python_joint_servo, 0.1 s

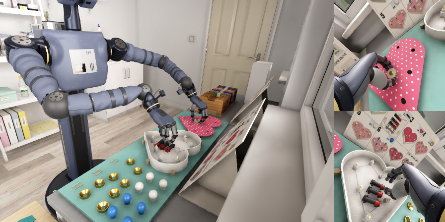R joints 63 3 -77 80 22 -79 70, 599 91 77, 10 1 -99, 99 7 10, 19, tips 15 30 124, 23 64 126, 7 64 125, -10 42 59, -22 41 53. L joints 44 72 -60 100 48 -49 45, 547 419 43, 0 0 -100, -99 -13 0, 31, tips 15 -22 125, 24 -69 126, 7 -68 126, -10 -40 66, -22 -39 60. Torso joints 646. Base. Camera 1021 -438 489, -59 71 -39, 76 65 6
right.servo_j([1.104, 0.060, -1.351, 1.404, 0.380, -1.383, 1.230])
right.gripper.move(0.019)
right.move_thumb(0.015, 0.030, 0.124)
right.move_index(0.023, 0.064, 0.126)
right.move_middle(0.007, 0.064, 0.125)
right.move_ring(-0.010, 0.042, 0.059)
right.move_little(-0.022, 0.041, 0.053)
left.servo_j([0.766, 1.250, -1.044, 1.737, 0.842, -0.861, 0.794])
left.gripper.move(0.031)
left.move_thumb(0.015, -0.022, 0.125)
left.move_index(0.024, -0.069, 0.126)
left.move_middle(0.007, -0.068, 0.126)
left.move_ring(-0.010, -0.040, 0.066)
left.move_little(-0.022, -0.039, 0.060)
torso.move(0.646)
base.move(0.000, 0.000, 0.000)

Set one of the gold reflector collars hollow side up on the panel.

right.servo_j([1.110, 0.201, -1.339, 1.549, 0.438, -1.401, 1.207])
right.gripper.move(0.018)
right.move_thumb(0.015, 0.031, 0.124)
right.move_middle(0.007, 0.063, 0.125)
right.move_ring(-0.010, 0.041, 0.064)
right.move_little(-0.022, 0.040, 0.056)
left.servo_j([0.764, 1.250, -1.045, 1.737, 0.841, -0.860, 0.795])
left.gripper.move(0.014)
left.move_thumb(0.016, -0.043, 0.119)
left.move_index(0.023, -0.059, 0.123)
left.move_middle(0.006, -0.060, 0.122)
left.move_ring(-0.010, -0.040, 0.063)
left.move_little(-0.021, -0.039, 0.057)
